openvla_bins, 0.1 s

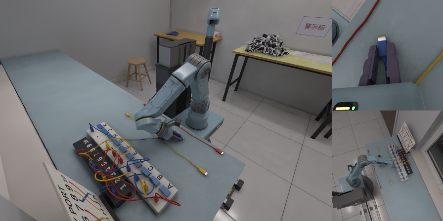R 61 135 720, 79 48 39, 3 60 -80, 15. Base. Camera 555, 2 -80 -60

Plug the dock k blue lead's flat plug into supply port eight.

128 127 128 128 128 128 27 128 128 128
